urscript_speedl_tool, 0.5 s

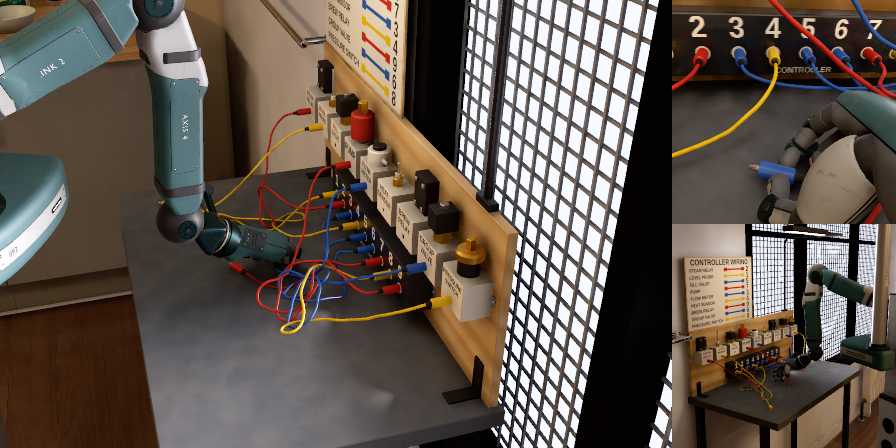R -109 800 1262, 13 79 60, 99 -3 -17, 0, tips 19 36 106, 19 58 107, 6 44 63. Base. Camera 808, 0 50 87, 100 0 0

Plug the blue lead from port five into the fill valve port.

speedl(in_tool([0.028, -0.024, -0.013, 0.04, 0.00, -0.06]), a=5)
rq_move(255)
set_thumb([0.000, 0.000, 0.000])
set_index([0.000, 0.000, 0.000])
set_middle([0.000, 0.000, 0.000])
set_base([0.000, 0.000, 0.000])
